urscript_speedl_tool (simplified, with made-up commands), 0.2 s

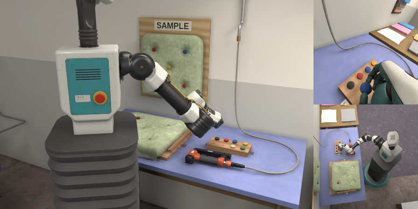R 297 646 1514, 4 94 34, 100 0 -10, 12, tips 17 27 106, 18 64 108, 6 44 67, -10 42 60, -21 41 54. Base. Camera 749, 0 32 95, 100 1 0

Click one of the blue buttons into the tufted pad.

speedl(in_tool([0.093, -0.211, 0.050, -0.01, 0.00, 0.03]), a=5)
rq_move(233)
set_thumb([0.000, 0.000, 0.000])
set_index([0.005, -0.005, -0.004])
set_middle([0.000, 0.000, 0.000])
set_ring([0.000, 0.000, 0.000])
set_little([0.000, 0.000, 0.000])
set_base([0.000, 0.000, 0.00])
